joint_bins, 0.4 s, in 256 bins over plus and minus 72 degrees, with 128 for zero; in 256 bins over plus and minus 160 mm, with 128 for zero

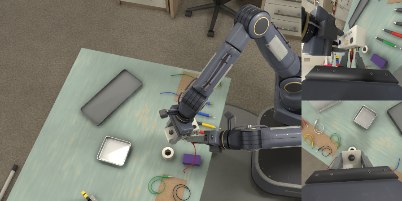R joints 88 14 44 96 -42 40 35, 340 -612 954, 22 -38 -90, -86 -50 0, 52. L joints -45 102 77 30 120 -34 -107, 351 -529 954, -7 -90 -43, -25 43 -87, 22. Torso joints 458. Camera 948 -432 2313, -47 -18 -86, -17 98 -11

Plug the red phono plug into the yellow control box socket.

128 128 128 128 128 128 128 97 136 123 122 143 124 131 138 57 128
